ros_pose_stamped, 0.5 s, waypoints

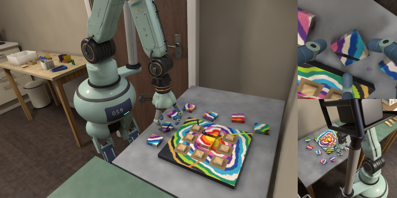R 323 83 38, 0 0 -100, -30 96 0, 68, tips 0 -42 147, 36 21 146, -36 21 147. Base. Camera 856 -335 525, -74 48 -48, 59 80 -11
pose: {position: {x: 0.3234, y: 0.0830, z: 0.0379}, orientation: {x: -0.149, y: 0.989, z: -0.001, w: 0.002}}
gripper: {position: 0.0678}
thumb: {thumb_x: 0.0000, thumb_y: -0.0422, thumb_z: 0.1466}
index: {index_x: 0.0363, index_y: 0.0206, index_z: 0.1463}
middle: {middle_x: -0.0361, middle_y: 0.0211, middle_z: 0.1467}
base: {forward: 0.0000, left: 0.0000, turn_left: 0.000}

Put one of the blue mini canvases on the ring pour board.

pose: {position: {x: 0.3242, y: 0.0835, z: 0.0228}, orientation: {x: -0.145, y: 0.989, z: 0.000, w: 0.003}}
gripper: {position: 0.0683}
thumb: {thumb_x: 0.0000, thumb_y: -0.0424, thumb_z: 0.1467}
index: {index_x: 0.0364, index_y: 0.0205, index_z: 0.1464}
middle: {middle_x: -0.0365, middle_y: 0.0212, middle_z: 0.1467}
base: {forward: 0.0000, left: -0.0002, turn_left: 0.000}
